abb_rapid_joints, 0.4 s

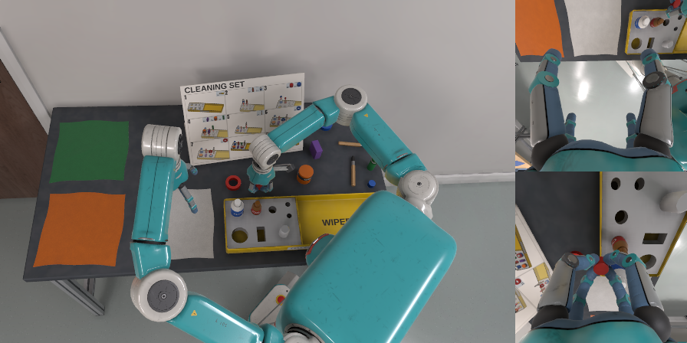R joints 84 41 -76 103 90 -85 -13, 427 -104 938, 0 0 -100, -2 100 0, 13, tips 0 -13 122, 13 0 122, 0 14 121, -14 0 122. L joints 112 48 -71 72 -69 110 -37, 491 174 1222, 0 0 -100, 0 -100 0, 126, tips 0 73 123, 73 0 123, 0 -73 123, -73 0 123. Torso joints 443. Base. Camera 87 436 2167, 27 -41 -87, -75 -66 8
T_ROB_R: MoveAbsJ [84.3,40.9,-76.4,103.1,89.5,-85.3,-12.6], vmax, fine, tool0;
T_ROB_R: g_MoveTo 13.4;
T_ROB_R: Set_thumb [0.0,-13.1,122.0];
T_ROB_R: Set_index [13.3,0.0,121.5];
T_ROB_R: Set_middle [0.0,13.7,121.4];
T_ROB_R: Set_ring [-13.6,0.0,121.6];
T_ROB_L: MoveAbsJ [111.5,47.9,-70.6,71.7,-68.6,110.0,-37.2], vmax, fine, tool0;
T_ROB_L: g_MoveTo 126.1;
T_ROB_L: Set_thumb [0.0,72.7,123.1];
T_ROB_L: Set_index [72.8,0.0,123.1];
T_ROB_L: Set_middle [0.0,-72.8,123.1];
T_ROB_L: Set_ring [-72.8,0.0,123.1];
Set_torso [442.6];
Set_base [0.0,0.0,0.0];

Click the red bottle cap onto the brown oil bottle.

T_ROB_R: MoveAbsJ [83.8,35.7,-77.5,104.8,87.1,-84.5,-5.9], vmax, fine, tool0;
T_ROB_R: g_MoveTo 0.1;
T_ROB_R: Set_thumb [0.0,17.5,97.4];
T_ROB_R: Set_index [-26.3,0.0,82.4];
T_ROB_R: Set_middle [0.0,-26.2,83.1];
T_ROB_R: Set_ring [26.0,0.0,82.3];
